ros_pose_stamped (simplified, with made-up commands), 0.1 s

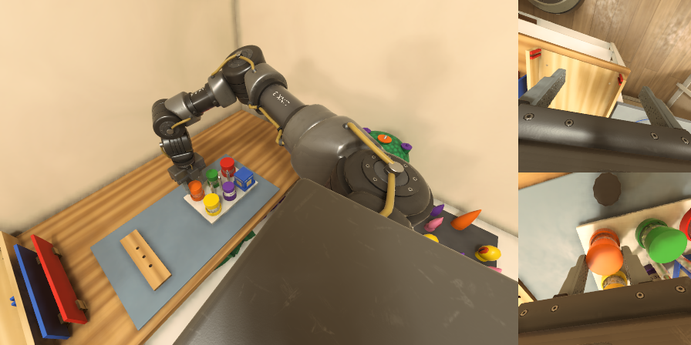R 554 -293 883, 0 0 -100, -9 -100 0, 50. L 334 476 1081, 0 0 -100, 0 100 0, 110. Base. Head -54 48. Camera 97 -64 1457, 39 -55 -74, -81 -58 0
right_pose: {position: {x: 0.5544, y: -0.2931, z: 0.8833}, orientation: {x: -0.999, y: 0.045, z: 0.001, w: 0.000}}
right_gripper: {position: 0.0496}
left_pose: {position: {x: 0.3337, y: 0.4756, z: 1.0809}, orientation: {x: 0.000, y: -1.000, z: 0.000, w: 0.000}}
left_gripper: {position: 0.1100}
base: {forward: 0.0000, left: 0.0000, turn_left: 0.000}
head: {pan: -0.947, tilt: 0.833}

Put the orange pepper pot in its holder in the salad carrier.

right_pose: {position: {x: 0.5548, y: -0.2927, z: 0.8832}, orientation: {x: -0.999, y: 0.045, z: 0.000, w: 0.000}}
right_gripper: {position: 0.0596}
left_pose: {position: {x: 0.3336, y: 0.4758, z: 1.0808}, orientation: {x: 0.000, y: -1.000, z: 0.000, w: 0.000}}
